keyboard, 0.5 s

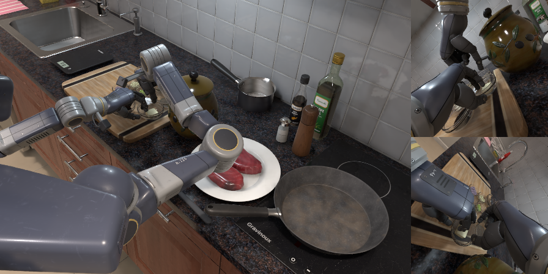R -158 650 993, 15 97 19, -55 -8 83, 19, tips 15 23 124, 15 71 125, 6 44 74, -10 40 66, -21 39 60. L -190 698 968, 45 79 42, -57 61 -55, 18, tips 15 -30 125, 24 -63 125, 7 -63 125, -10 -40 66, -21 -39 60. Camera 754, 2 64 77, 100 -3 0

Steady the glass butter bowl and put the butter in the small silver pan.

R> f6 w4 k4 l1 x1 L> d1 f7 w2 x4 thumb 0 -1 0 index 0 1 0 middle 0 1 0 little -1 0 0
